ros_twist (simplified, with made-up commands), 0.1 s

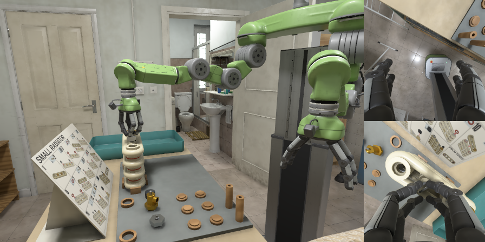R 659 -379 227, -1 0 -100, 22 -98 -1, 5, tips 19 -10 147, 18 11 147, -18 10 146, -18 -11 146. L 460 252 210, 0 0 -100, 0 -100 0, 126, tips 18 74 147, 18 -74 147, -18 -74 147, -18 74 147. Base. Camera 1043 424 458, -62 -75 -21, -77 64 -2

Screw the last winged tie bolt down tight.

right_twist: {linear: {x: -0.002, y: 0.004, z: -0.056}, angular: {x: 0.00, y: 0.00, z: 0.42}}
right_gripper: {position: 0.005}
right_thumb: {thumb_x: 0.000, thumb_y: 0.000, thumb_z: 0.000}
right_index: {index_x: 0.000, index_y: 0.000, index_z: 0.000}
right_middle: {middle_x: 0.000, middle_y: 0.000, middle_z: 0.000}
right_ring: {ring_x: 0.000, ring_y: 0.000, ring_z: 0.000}
left_twist: {linear: {x: 0.000, y: 0.000, z: 0.000}, angular: {x: 0.00, y: 0.00, z: 0.00}}
left_gripper: {position: 0.126}
left_thumb: {thumb_x: 0.000, thumb_y: 0.000, thumb_z: 0.000}
left_index: {index_x: 0.000, index_y: 0.000, index_z: 0.000}
left_middle: {middle_x: 0.000, middle_y: 0.000, middle_z: 0.000}
left_ring: {ring_x: 0.000, ring_y: 0.000, ring_z: 0.000}
cmd_vel: {linear: {x: 0.000, y: 0.000}, angular: {z: 0.00}}
